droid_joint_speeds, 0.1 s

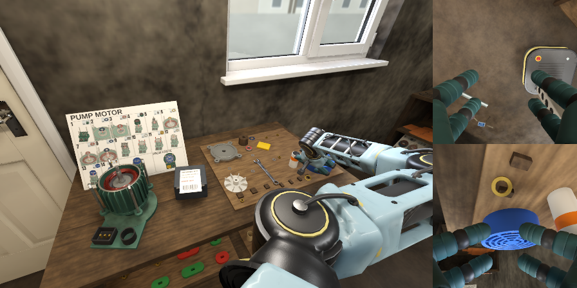R joints 86 141 -107 96 53 -57 -6, 19 -779 75, -17 -57 -80, 94 -35 5, 24, tips 19 -20 109, 19 21 109, -19 21 109, -19 -21 109. L joints 126 102 -99 128 -79 115 -60, 302 399 242, 0 0 -100, 0 -100 0, 56, tips 19 36 131, 19 -36 131, -19 -37 131, -19 36 131. Torso joints 621. Base. Head -62 34. Camera 92 -78 579, 39 -73 -57, -88 -47 0

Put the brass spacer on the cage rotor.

[0.00, -0.10, -0.08, -0.14, 0.10, 0.02, -0.14, 0.78, 0.000, 0.000, 0.000, 0.000, 0.000, 0.000, 0.000, 0.000, 0.000, 0.000, 0.000, 0.000, 0.00, 0.00, 0.00, 0.00, 0.00, 0.00, 0.00, 0.50, 0.000, 0.000, 0.000, 0.000, 0.000, 0.000, 0.000, 0.000, 0.000, 0.000, 0.000, 0.000, 0.000, 0.000, 0.000, 0.00, 0.00, 0.00]
